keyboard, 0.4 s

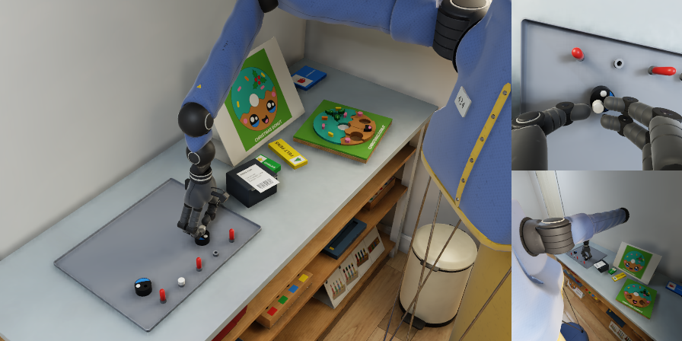R -143 1237 1273, -4 100 -6, -51 -7 -85, 17, tips 0 -21 158, 15 20 160, -15 17 159. Camera 1276, 1 63 78, 100 -1 0

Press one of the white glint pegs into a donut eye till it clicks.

> r12 middle 0 1 0
